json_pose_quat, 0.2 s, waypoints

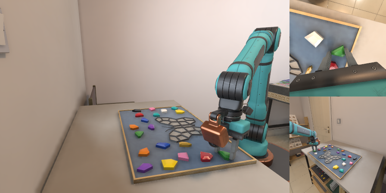R 672 382 28, -1 0 -100, -34 94 0, 42. Camera 1084 787 355, -30 -92 -26, -95 31 0
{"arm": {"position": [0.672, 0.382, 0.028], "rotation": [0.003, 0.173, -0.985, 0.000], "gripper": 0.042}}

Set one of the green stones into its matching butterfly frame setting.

{"arm": {"position": [0.673, 0.381, 0.028], "rotation": [-0.001, 0.173, -0.985, 0.000], "gripper": 0.032}}
